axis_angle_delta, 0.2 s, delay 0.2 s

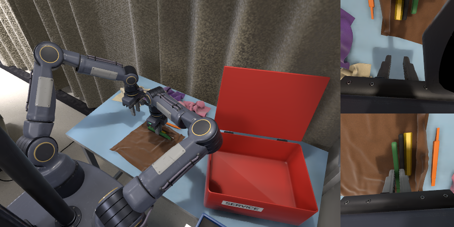R 482 -34 50, 0 0 -100, 100 1 0, 9. L 504 124 78, 0 0 -100, -100 -1 0, 26. Base. Camera -55 -451 868, 58 38 -72, 55 -84 0

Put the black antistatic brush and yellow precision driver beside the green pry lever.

right position: 0.1 0.3 -0.2; rotation: 0.75 -0.61 -0.25 0.1; gripper: 0.7
left position: 0.0 0.2 -0.1; rotation: 0.95 0.19 -0.23 0.1
base: 0.0 0.0 0.0
